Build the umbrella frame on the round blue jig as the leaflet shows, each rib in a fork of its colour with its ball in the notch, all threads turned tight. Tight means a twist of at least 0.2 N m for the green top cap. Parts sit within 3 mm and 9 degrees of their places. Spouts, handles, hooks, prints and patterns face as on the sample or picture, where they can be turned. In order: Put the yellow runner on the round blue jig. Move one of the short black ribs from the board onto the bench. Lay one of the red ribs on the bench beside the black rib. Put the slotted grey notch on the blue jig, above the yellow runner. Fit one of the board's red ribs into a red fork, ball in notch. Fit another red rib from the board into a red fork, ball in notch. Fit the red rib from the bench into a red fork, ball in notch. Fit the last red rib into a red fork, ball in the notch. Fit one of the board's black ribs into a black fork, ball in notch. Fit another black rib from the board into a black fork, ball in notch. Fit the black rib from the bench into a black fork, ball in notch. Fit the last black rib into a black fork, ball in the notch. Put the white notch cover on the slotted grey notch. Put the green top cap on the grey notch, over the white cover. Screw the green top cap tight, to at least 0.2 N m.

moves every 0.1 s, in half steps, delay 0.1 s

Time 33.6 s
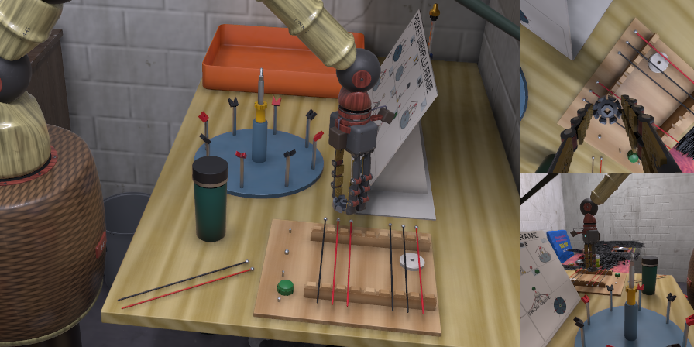C531 R548709583501600499561499421049e465573578

R455450579501450501500
R457450578501450501500
R458452577501452501500
R458454574501452501500
R459454572501450501500
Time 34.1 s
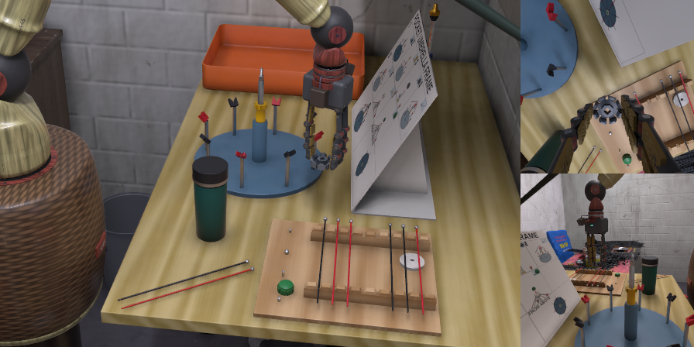C531 R537697604500600500590500456049e454563587

R461452574500450500500
R458452574500450500500
R458452577501450501500
R457450578501452501500
R455450579501452501500
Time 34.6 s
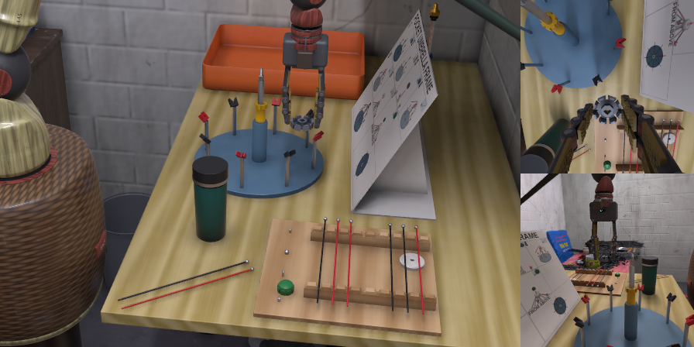C531 R526685625500600500600500501049e443556594

R455448582501454501500
R454448584501456501500
R455448582500460500500
R457452578500466500500
R461460571501474501500
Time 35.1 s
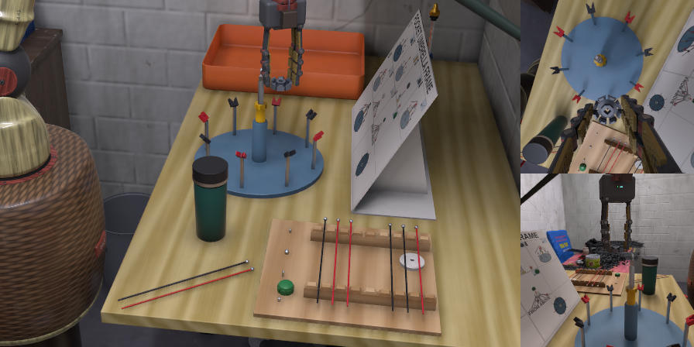C531 R514672647501600499592500539049e434551601

R469476554501484501500
R479490535501492501500
R489498517
hold
hold
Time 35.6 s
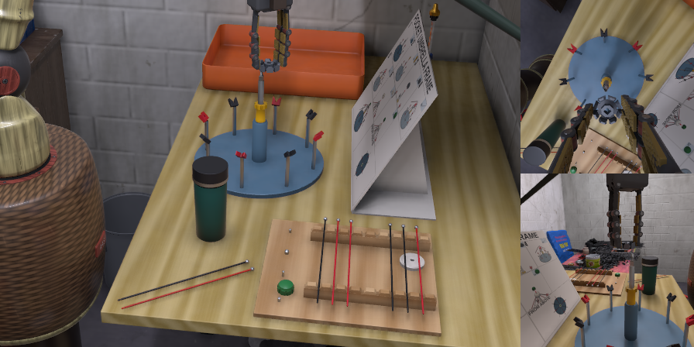C531 R510670656500600500588500547049e432551604

hold
R487498513
R480502528
R479504533
R482504527
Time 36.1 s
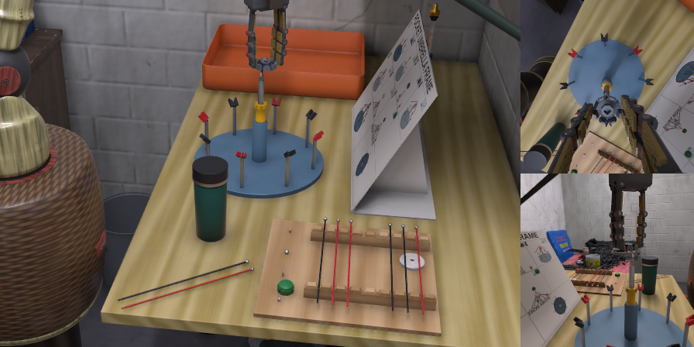C531 R507670661500600500589500547049e431551607

R489506511
R494510500
R499514496
R497518497
R497520500
